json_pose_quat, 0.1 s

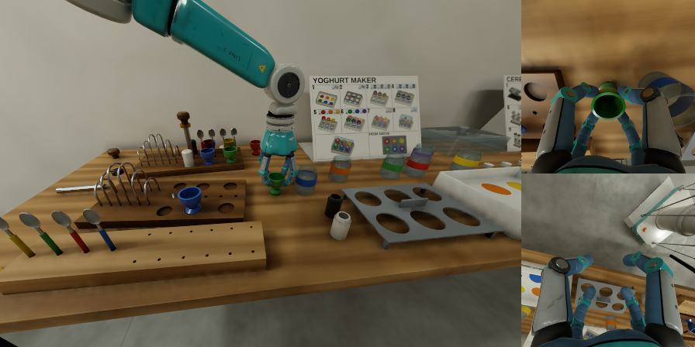R 389 -299 191, 1 1 -100, -2 100 1, 59, tips 0 -36 123, 36 0 123, 0 36 123, -36 0 123. L 529 158 47, 0 1 -100, 94 -34 -1, 39, tips 0 27 123, 26 0 122, 0 -26 122, -26 0 122. Base. Head 24 30. Camera 160 37 284, 79 35 -50, 41 -91 0
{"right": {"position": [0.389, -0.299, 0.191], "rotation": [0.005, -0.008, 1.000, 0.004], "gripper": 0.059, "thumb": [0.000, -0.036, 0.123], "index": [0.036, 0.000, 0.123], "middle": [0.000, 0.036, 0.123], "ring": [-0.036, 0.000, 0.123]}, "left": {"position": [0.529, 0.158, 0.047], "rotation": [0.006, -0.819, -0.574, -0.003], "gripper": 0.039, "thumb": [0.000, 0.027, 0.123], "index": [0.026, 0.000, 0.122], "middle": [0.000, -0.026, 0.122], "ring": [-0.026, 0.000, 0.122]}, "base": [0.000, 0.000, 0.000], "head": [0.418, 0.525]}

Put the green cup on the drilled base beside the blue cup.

{"right": {"thumb": [0.000, -0.037, 0.123], "index": [0.037, 0.000, 0.123], "middle": [0.000, 0.037, 0.123], "ring": [-0.037, 0.000, 0.123]}, "left": {"position": [0.529, 0.159, 0.054], "rotation": [0.007, -0.819, -0.574, -0.003], "gripper": 0.025, "thumb": [0.000, 0.013, 0.117], "index": [0.005, 0.000, 0.112], "middle": [0.000, -0.006, 0.113], "ring": [-0.005, 0.000, 0.113]}, "head": [0.416, 0.525]}
